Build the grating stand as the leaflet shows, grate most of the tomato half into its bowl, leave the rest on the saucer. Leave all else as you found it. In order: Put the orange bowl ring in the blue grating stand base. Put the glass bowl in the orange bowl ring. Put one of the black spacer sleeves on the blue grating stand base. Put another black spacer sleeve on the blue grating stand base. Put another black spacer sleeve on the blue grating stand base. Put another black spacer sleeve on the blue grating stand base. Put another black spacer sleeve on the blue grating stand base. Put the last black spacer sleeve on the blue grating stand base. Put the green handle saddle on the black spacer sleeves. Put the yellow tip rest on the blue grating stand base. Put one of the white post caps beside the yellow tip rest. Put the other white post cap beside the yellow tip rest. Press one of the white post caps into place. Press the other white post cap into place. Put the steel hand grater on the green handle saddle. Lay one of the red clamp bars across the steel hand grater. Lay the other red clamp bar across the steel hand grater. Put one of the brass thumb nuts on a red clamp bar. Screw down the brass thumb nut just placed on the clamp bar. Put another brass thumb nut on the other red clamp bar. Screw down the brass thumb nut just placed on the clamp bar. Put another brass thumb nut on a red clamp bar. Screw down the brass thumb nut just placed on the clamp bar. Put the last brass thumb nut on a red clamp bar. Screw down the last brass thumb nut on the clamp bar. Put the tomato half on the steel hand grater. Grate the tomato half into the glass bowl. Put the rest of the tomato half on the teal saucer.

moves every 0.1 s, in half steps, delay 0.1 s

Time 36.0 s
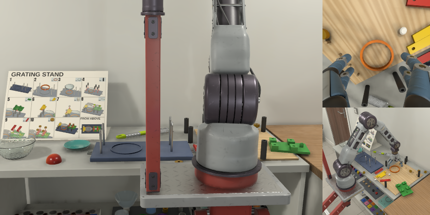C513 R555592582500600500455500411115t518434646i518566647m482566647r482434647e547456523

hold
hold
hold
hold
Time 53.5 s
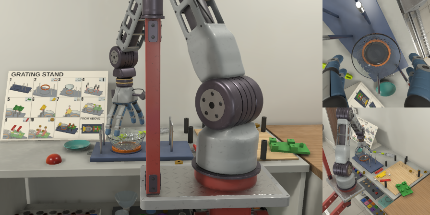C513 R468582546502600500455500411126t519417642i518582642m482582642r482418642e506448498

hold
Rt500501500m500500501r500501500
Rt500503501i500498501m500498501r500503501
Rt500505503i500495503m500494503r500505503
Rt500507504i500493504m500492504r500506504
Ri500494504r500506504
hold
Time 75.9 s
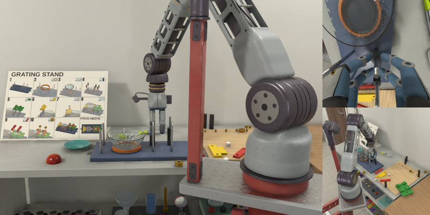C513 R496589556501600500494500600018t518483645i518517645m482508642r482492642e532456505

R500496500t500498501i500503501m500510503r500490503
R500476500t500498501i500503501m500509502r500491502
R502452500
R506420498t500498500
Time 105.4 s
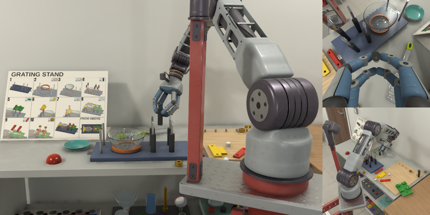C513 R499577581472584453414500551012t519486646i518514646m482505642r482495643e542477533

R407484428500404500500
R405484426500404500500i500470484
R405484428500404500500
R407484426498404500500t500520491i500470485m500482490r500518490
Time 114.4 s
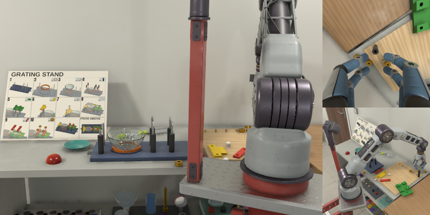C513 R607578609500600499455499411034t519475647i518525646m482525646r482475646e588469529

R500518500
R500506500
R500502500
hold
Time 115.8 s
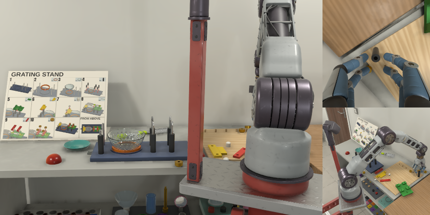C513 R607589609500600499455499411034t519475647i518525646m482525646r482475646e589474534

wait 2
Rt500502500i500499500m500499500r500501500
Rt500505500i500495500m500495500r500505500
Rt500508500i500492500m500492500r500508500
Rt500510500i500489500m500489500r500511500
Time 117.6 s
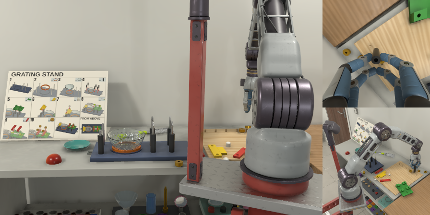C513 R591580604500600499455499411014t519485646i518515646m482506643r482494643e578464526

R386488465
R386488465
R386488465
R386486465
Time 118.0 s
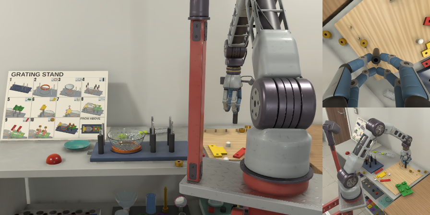C513 R570578598501600499455500411014t519485646i518515646m482506643r482494643e570460522

R388488465
R388488465
R388488465
R386486465
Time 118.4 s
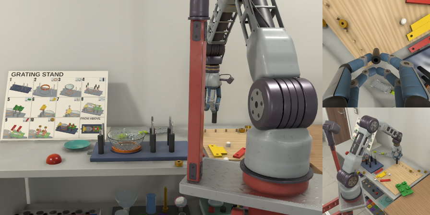C513 R547575591501600499455500411014t519485646i518515646m482506643r482494643e559456517

R386486465
R386488465
R386488465
R388488465
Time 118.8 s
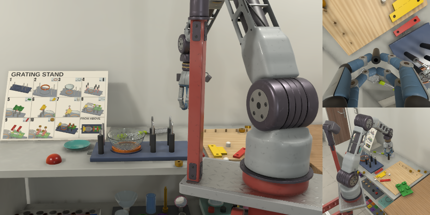C513 R524572584501600499455500411014t519485646i518515646m482506643r482494643e549455512

R388488465
R386488465
R386488465
R386488465
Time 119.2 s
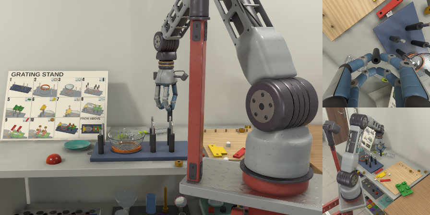C513 R501570577501600499455500411014t519485646i518515646m482506643r482494643e539455508

R388488465
R386486465
R388488465
R386488465
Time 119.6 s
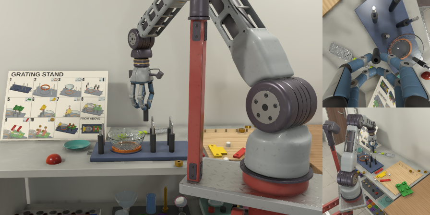C513 R478567570501600499455500411014t519485646i518515646m482506643r482494643e528458505

R388488465
R386488465
R392490465
R415498474
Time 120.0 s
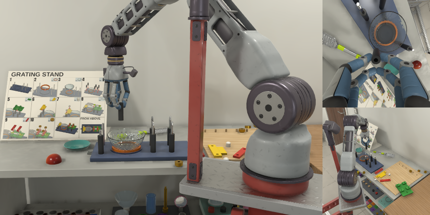C513 R455565562501600499455500411014t519485646i518515646m482506643r482494643e516464503

R447506484
R474508493t500514495i500482493m500491496r500509496
R486504495t500512495i500483494m500493497r500507497
hold
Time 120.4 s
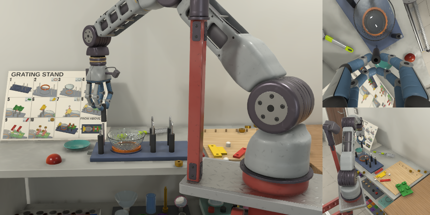C513 R442565558501600499455500411014t519485646i518515646m482506643r482494643e509469502

Ri500483493
hold
Rt500511495
hold
R500504500
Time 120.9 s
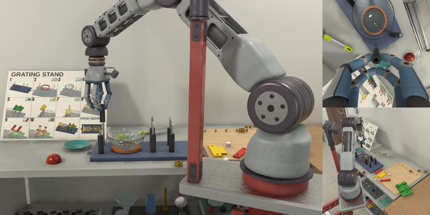C513 R442565558501600499455500411014t519486646i518516646m482506643r482494643e509469502

R502508500
R502512500
R502512502
R500512502
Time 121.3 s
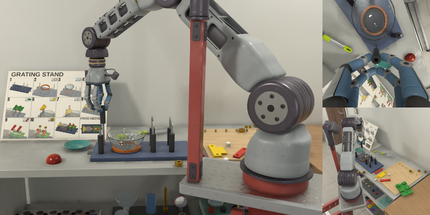C513 R442567558501600499455500411014t519485646i518515646m482506643r482494643e509469502

R500512500
R500508500
R500504500
hold
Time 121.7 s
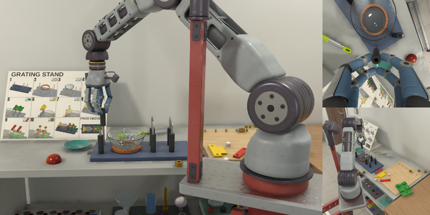C513 R442569558501600499455500411014t519485646i518515646m482506643r482494643e508470503

hold
R500518500
R500538500
R500554500
R500554498
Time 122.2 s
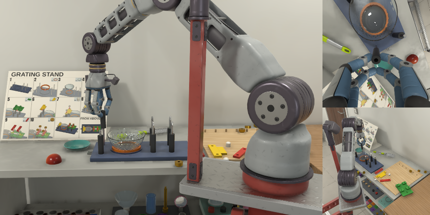C513 R442572558501600499455500411014t519485646i518515646m482506643r482494643e508471503

R500556500
R500556500
R500548500
R500534500
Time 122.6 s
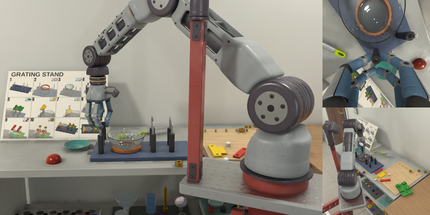C513 R442585558501600499455500411014t519486646i518515646m482506643r482494643e504477506

R500520500
hold
Rt500513494i500481492m500491495r500509495
Rt500516493i500477490m500487494r500513494
Rt500518491i500474487m500484491r500516491
Rt500509496i500486495m500492496r500508496
Rt500499500i500500501m500501500r500499500
Ri500501500
Rt500499500m500501500r500499500
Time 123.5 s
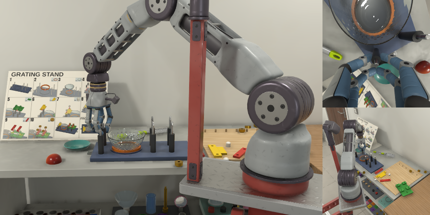C513 R442588558501600499455500411016t519484646i518516647m482507643r482493643e504478507

Ri500501499m500501500r500499500
Rt500499500m500501500r500499500
Rt500495500i500505500m500505500r500495500
Rt500492500i500508500m500511502r500489502
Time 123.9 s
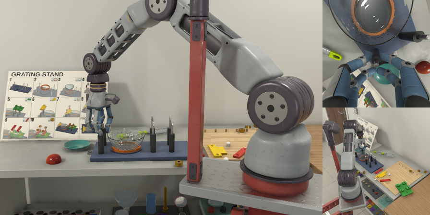C513 R442589558501600499455500411020t519482646i518518646m482509643r482491643e504478507

Rt500494501i500506501m500512503r500488503
Rt500500501i500500501m500508503r500492503
R500484500t500499500i500501500m500508502r500492502
R500464500t500495500i500504500m500509501r500491501
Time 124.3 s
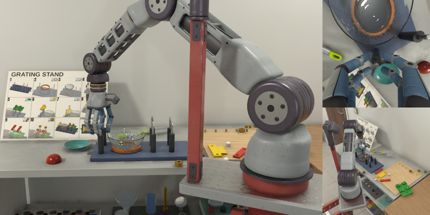C513 R442588558501600499455500411029t519478647i518523647m482520646r482480646e504477506

R510434500500502500500t500491500i500509500m500511501r500489501
R528414499500506500500t500489500i500511500m500512500r500488500
R556412499500512500500t500489500i500512500m500512500r500487500
R584432498500518500500t500488500i500512500m500513500r500487500
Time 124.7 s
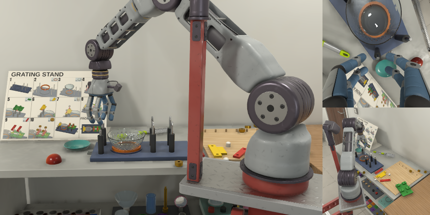C513 R447572558500600500451500413051t519466647i518533647m482533647r482467647e511468503

R606458499498524500500t500488500i500512500m500513500r500487500
R616476497498526500500t500488500i500512500m500513500r500488500
R618492499500526498500t500489500i500512500m500512500r500488500
R618498497500526498500t500489500i500512500m500512500r500488500
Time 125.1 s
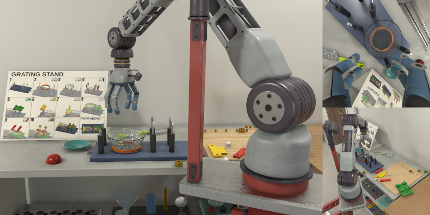C513 R467567558500600499439499421076t519453647i518546647m482546647r482454647e522458500

R618502497500526498500t500489500i500512500m500512500r500488500
R620502498500526498500t500491500i500509500
R618502497500526498500
R618502497500526500500
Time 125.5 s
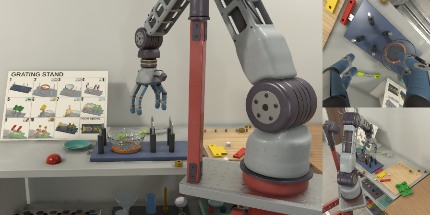C513 R491567557500600500425500433102t519441647i518558647m482559647r482442647e535450496

R618502497500526500500
R618502497500526498500r500499500
R618502497500526498500
R618502497500526498500
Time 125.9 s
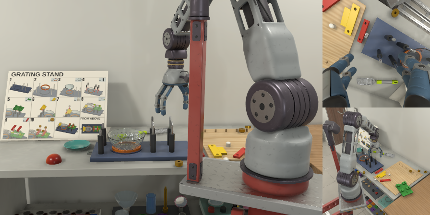C513 R518567556500600500413500450104t519440647i518560647m482559647r482440647e550444492

R618502497500526498500
R618502497500526498500
R618502497500526500500
R618502497500526500500
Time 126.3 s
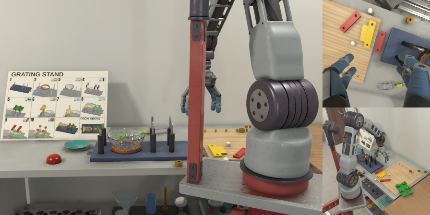C513 R539568556500600500406500465104t519440647i518560647m482559647r482440647e557442490

R618502497500526498500
R618502497500526498500
R618502497498526498500
R620502500500526498500
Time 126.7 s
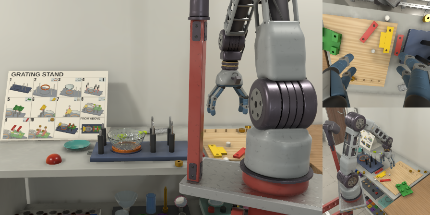C513 R563568555499600499402499483104t519440647i518560647m482559647r482440647e567440488

R618502499500526498500
R618502497500526498500
R618504497500526498500
R618506497500526498500
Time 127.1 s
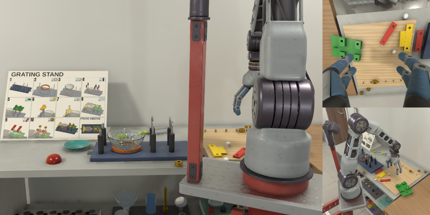C513 R587569555499600499400499501104t519440647i518560647m482559647r482440647e575440488

R610520499500524498500
R598538499500522498500
R576562500500518498500
R550582498500512498500
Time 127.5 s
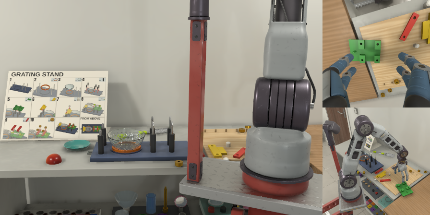C513 R608574554500600500402500517104t519440647i518560647m482559647r482440647e584443492

R524582499
R508566498500502500500
R502542500
R500524500
